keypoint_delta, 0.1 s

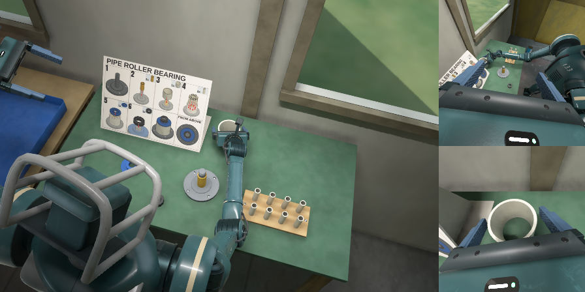R 121 1200 881, -6 54 84, 100 1 7, 110. L -375 699 650, 91 40 -9, -13 8 -99, 110. Base. Camera 1262, 6 83 55, 100 -7 0

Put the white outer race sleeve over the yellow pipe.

R500501499529499503471497499 L500500500 B500500500
